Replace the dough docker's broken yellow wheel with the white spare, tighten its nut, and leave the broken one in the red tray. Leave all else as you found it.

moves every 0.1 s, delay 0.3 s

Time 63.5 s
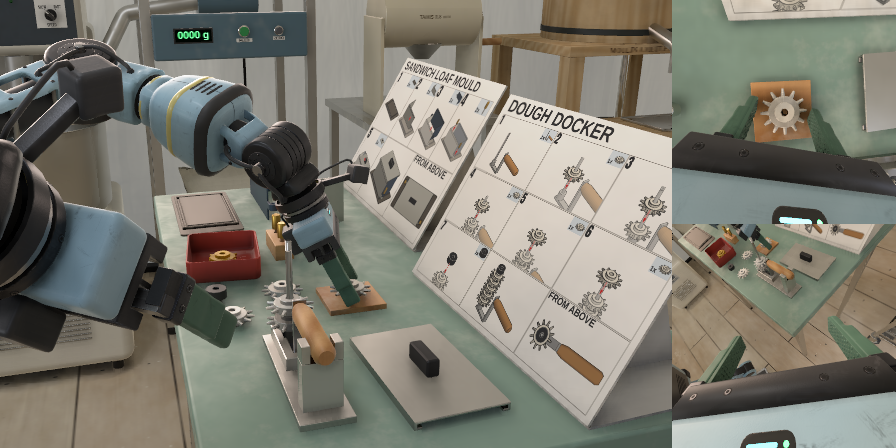C519 R467555355525566571593505463110e438575266 L506607479545589501501500400067e411538506

L500500500500500500490
L500500500500500500490
hold
hold
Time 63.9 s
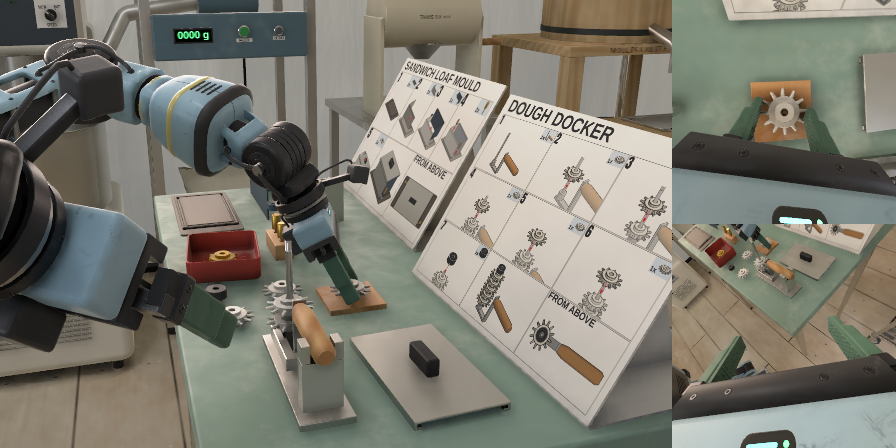C519 R467555355525566571593505463110e438575266 L506607479545589501502500400056e411538506

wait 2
L500491500
L500481500
L499468498500501500500
L498460496500502500500
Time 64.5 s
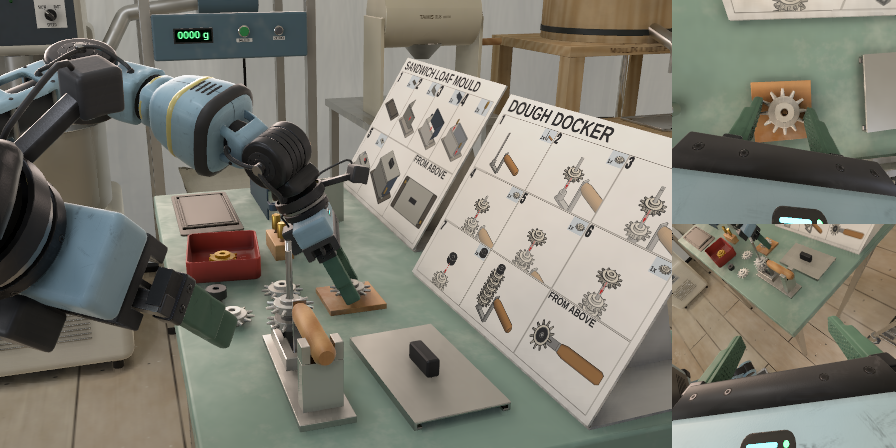C519 R467555355525566571593505463110e438575266 L506607480545589501502500400056e411537506

L494454488500504500500e492489501
L490455480500507500500
L485461472500511500500
L481468464500513500500
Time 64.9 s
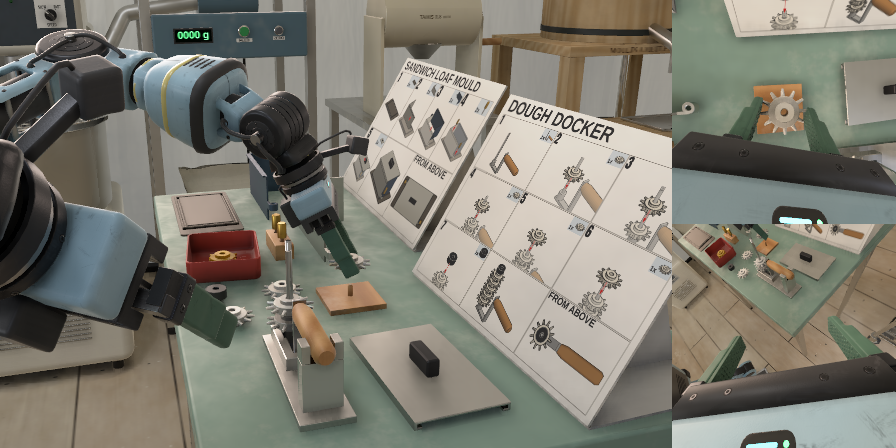C519 R468555355525566571593505463110e438575266 L505595479546589500500500400056e409534506

L478477458500515501500
L477482456500517501500
L478486458499516500500
L480491463499515500500e500498499
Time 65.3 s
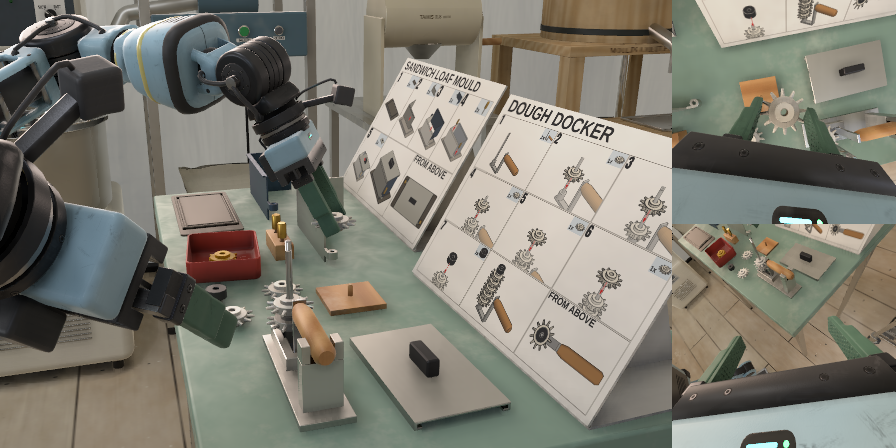C519 R467555355525566571593505463110e438575266 L499578467546589494486501401056e405529506

L486497473500515500500e502502500
L491504484500513501500
L496504493499508500500
L499502498
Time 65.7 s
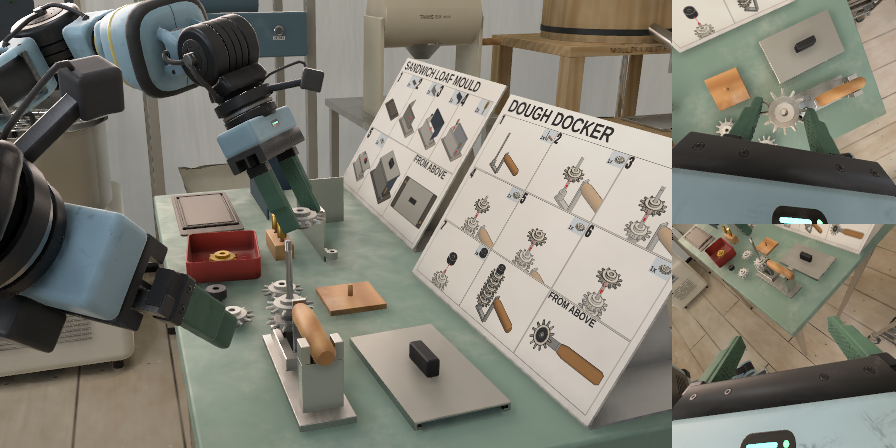C519 R467555355525566571593505463110e438575266 L488571448542589482460501408056e405526505

hold
hold
L500503500
L500506500
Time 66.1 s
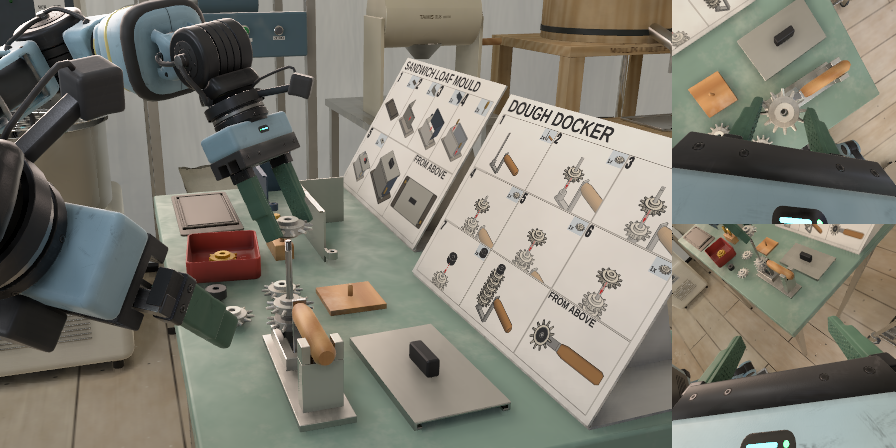C519 R468555355525566571593505463110e438575266 L487572445540589478451500413056e404527506

L499507500
L500506500
L500504501
hold
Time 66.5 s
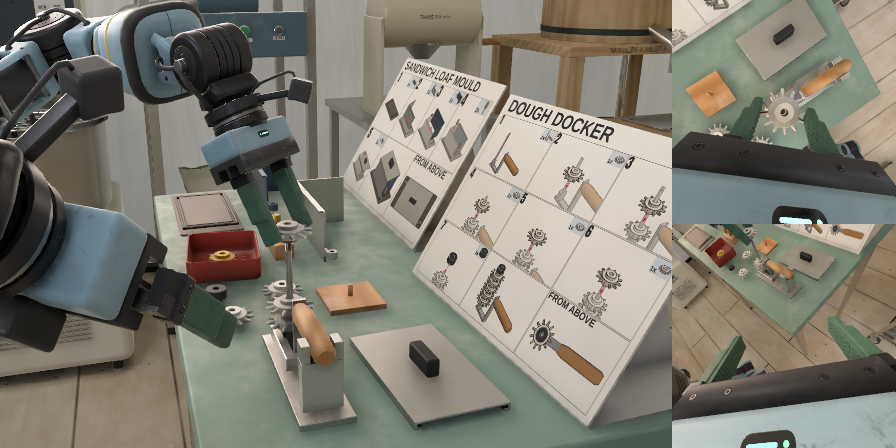C519 R467555355525566571593505463110e438575266 L487574445540589478451500413056e405528506

hold
hold
L500507500
L500514500
L500520500
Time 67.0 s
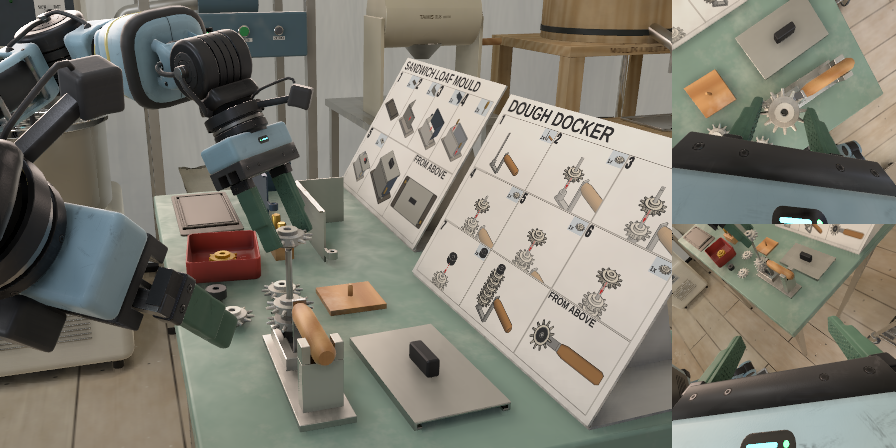C519 R467555355525566571593505463110e438575266 L487575445540589478452500413056e404528506

L500523500
L500524500
L500523500
L499519500
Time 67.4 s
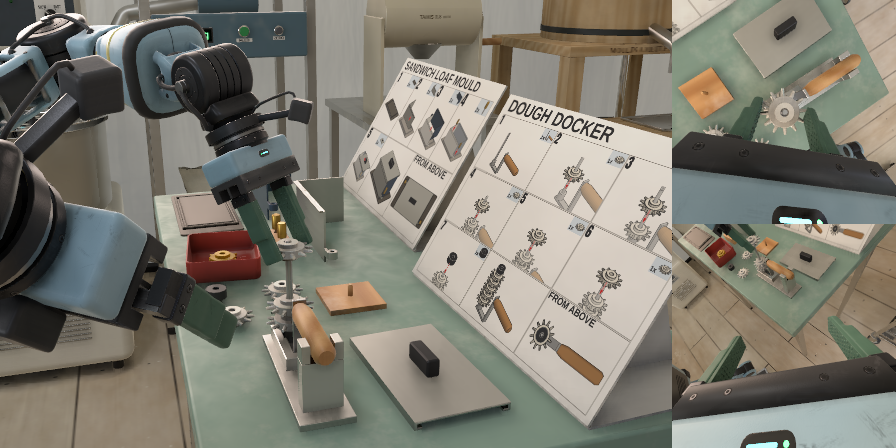C519 R467555355525566571593505463110e438575266 L487582445540589478452500413056e405530507

L500513500
L500506500
hold
hold
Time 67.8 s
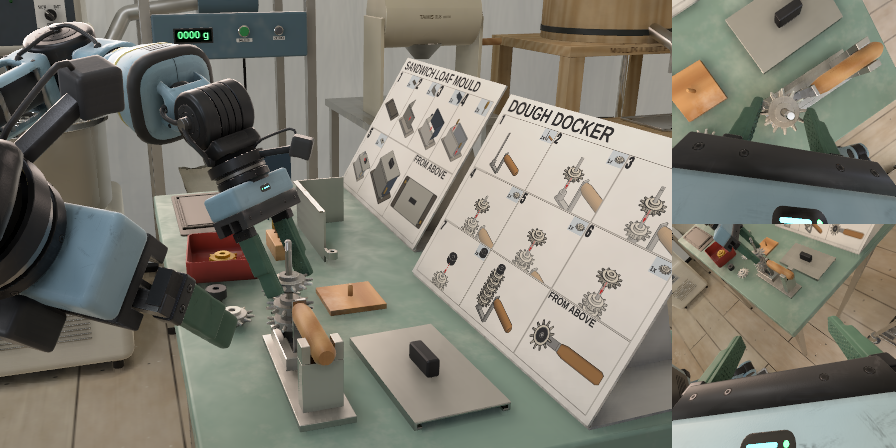C519 R468555355525566571593505463110e438575266 L487591445540589478451500413056e406532507

L500500500500500501514
hold
L500500500500500500500
hold
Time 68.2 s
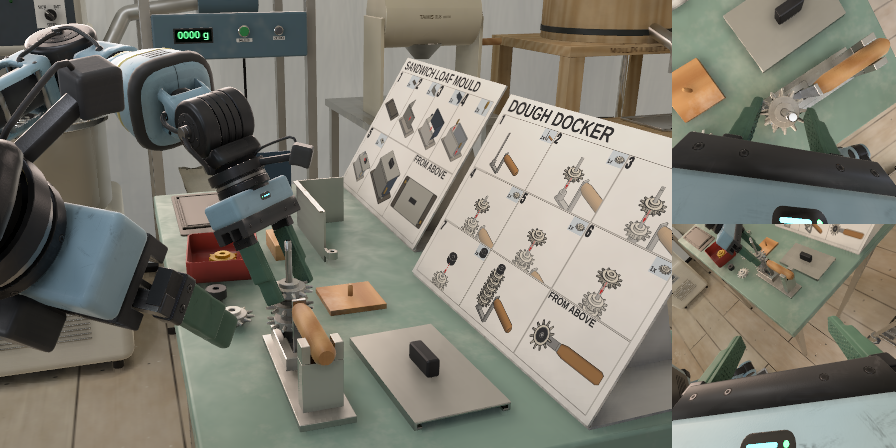C519 R467555355525566571593505463110e438575266 L487592445540589478452500413057e406532507

L500498500
L500490500
L500479500e498498500
L500465500
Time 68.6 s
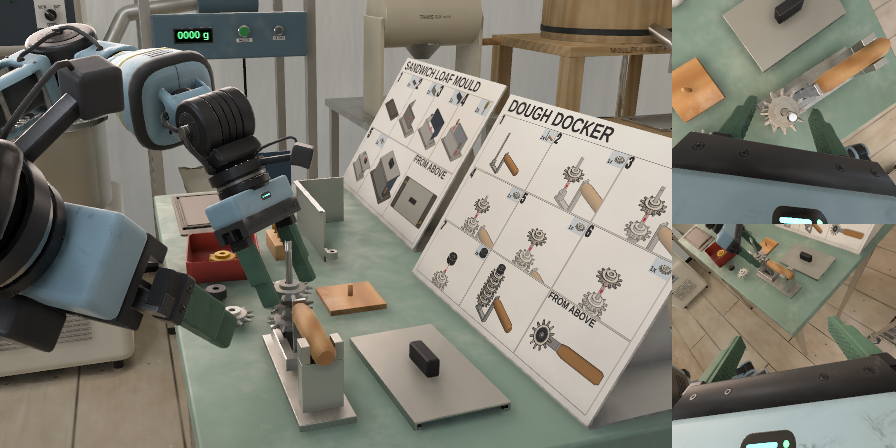C519 R467555355525566571593505463110e438575266 L487592445540589478452500413070e406532507

L498460502500499500500
L486478511500495500500
L472505523500489500500
L465524530500486500500
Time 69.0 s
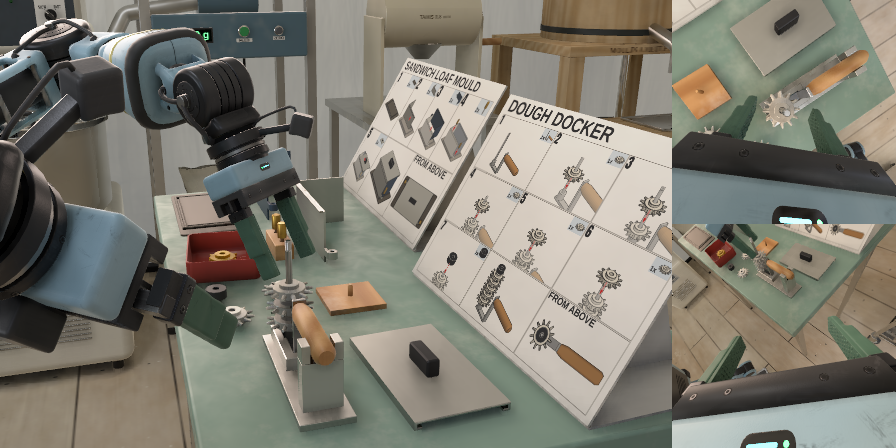C519 R468555355525566571593505463110e438575266 L486578445540589478452500412070e404529507

L465531529500486500500
L471536524500487501500
L478537518500489501500
L487532511501492500500
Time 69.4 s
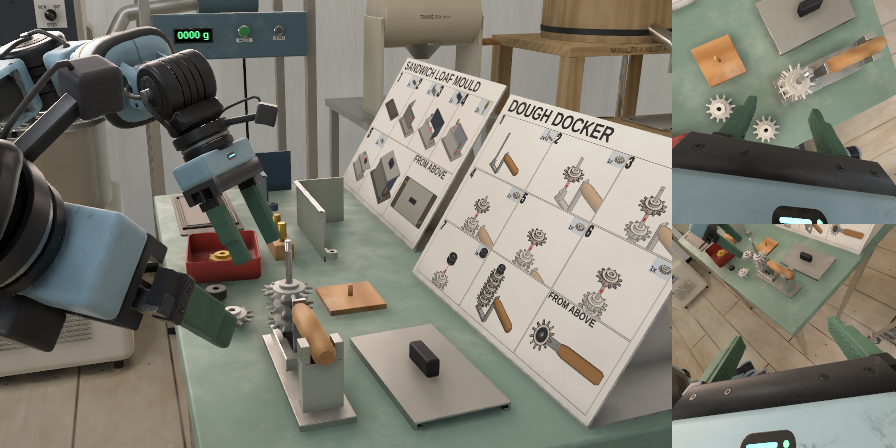C519 R467555355525566571593505463110e438575266 L475584455543589484466500406070e394535513

L494524505501495500500
L498513502
L500504500
hold
